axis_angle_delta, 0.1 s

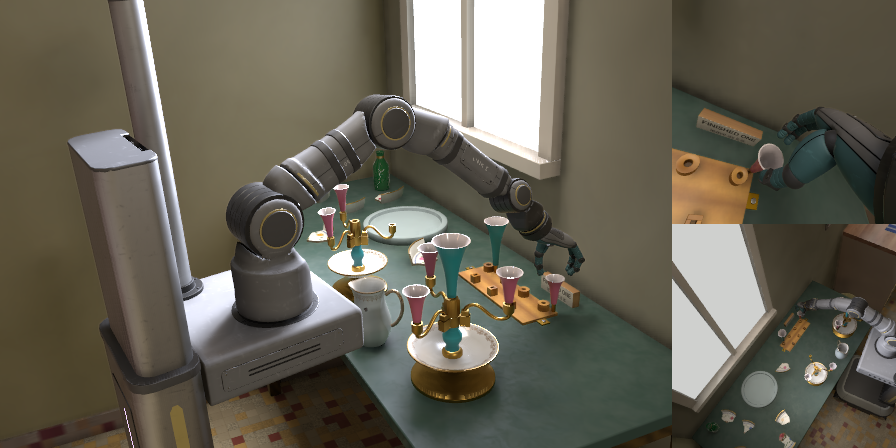R 654 -72 106, 7 12 -99, 87 -50 0, 46, tips 13 10 104, 20 69 106, 6 69 105. Base. Camera -328 -958 761, 44 81 -38, 86 -50 -7

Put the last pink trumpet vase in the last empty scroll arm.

position: 0.0 -0.1 -1.6; rotation: -0.05 0.02 1.00 0.5; gripper: 4.6; thumb: 0.0 -0.1 0.0; index: 0.0 0.0 0.0; middle: 0.0 -0.1 0.0
base: 0.0 0.0 0.0
